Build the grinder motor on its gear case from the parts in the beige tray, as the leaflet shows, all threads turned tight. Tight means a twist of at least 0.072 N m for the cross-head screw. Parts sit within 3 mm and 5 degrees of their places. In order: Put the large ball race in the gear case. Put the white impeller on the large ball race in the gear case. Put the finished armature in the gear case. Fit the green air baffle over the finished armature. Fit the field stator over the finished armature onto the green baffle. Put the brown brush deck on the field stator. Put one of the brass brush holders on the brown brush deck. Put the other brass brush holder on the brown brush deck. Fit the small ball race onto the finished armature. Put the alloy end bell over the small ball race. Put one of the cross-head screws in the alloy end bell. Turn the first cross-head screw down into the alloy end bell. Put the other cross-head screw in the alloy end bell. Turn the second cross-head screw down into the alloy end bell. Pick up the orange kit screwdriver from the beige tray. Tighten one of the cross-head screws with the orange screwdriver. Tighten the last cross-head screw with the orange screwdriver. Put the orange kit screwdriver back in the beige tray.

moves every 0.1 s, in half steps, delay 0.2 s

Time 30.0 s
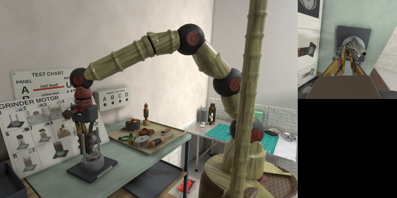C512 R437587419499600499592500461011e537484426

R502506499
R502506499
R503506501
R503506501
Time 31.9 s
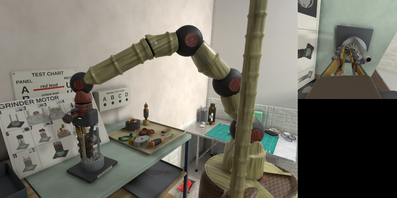C512 R437591420500600499592500462015e536485426

hold
R503474501
R503450501
R503422501
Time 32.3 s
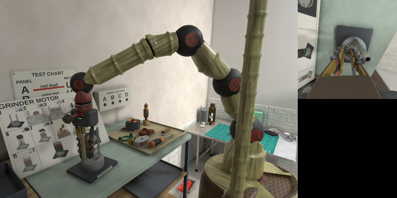C512 R438591419500600499592500462021e536485426

R504408500
R502398499
R503398501502500499516
R505404506
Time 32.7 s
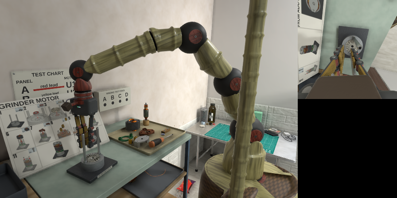C512 R438578419499600499592500462021e539482427

R512412516500498500500
R527438545504492503500
R545464572507486506500
R557484595511478508500
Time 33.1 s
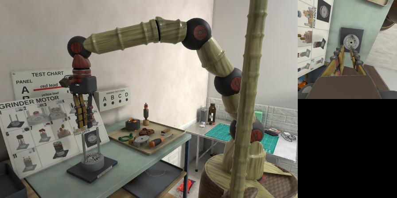C512 R439558421499600500593501462021e543479427

R563492605513474509500
R565494611518470509500
R565496611519468509500
R563496612524466509500
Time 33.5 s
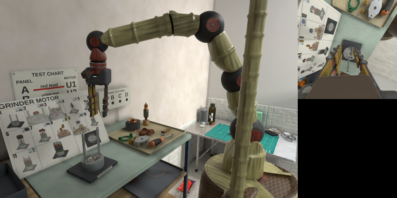C512 R449554439493600506597508476037e557472432

R563498612526464508500
R563496612526464508500
R565494611527464505500
R565494611529464504500
